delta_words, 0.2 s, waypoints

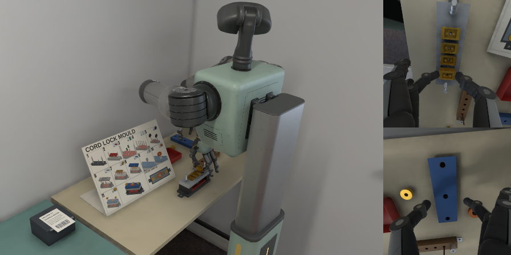R 40 961 1872, 3 100 5, 60 -5 80, 66, tips 0 -43 145, 23 101 131, 0 41 147, -23 102 130. L 114 921 1480, 3 100 -2, -81 4 59, 29, tips 0 25 145, 23 -78 145, 0 -22 146, -23 -78 145. Base. Camera 1018, 3 44 90, 100 -8 0

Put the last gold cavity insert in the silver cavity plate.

R open 1t500500500i500502498m500500500r500501499 L right 0 tipaway 0 close 15t500492498i500500500m500511497r500500500 B500500500
